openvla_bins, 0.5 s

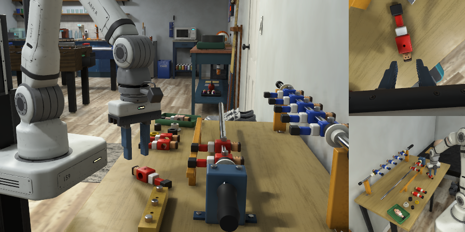R -86 81 841, 0 97 23, -77 15 -62, 34. Camera 331, 0 -97 -23

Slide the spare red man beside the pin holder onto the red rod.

128 134 128 129 125 127 80
